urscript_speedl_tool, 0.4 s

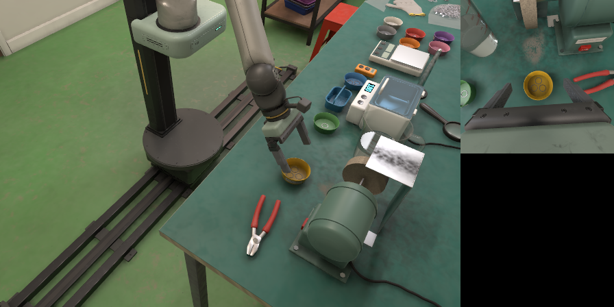R 190 660 578, 46 83 -31, -56 0 -83, 108. Camera 742, 2 75 66, 100 -3 0

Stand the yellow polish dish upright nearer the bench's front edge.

speedl(in_tool([-0.036, 0.000, -0.013, 0.00, -0.11, 0.00]), a=5)
rq_move(4)
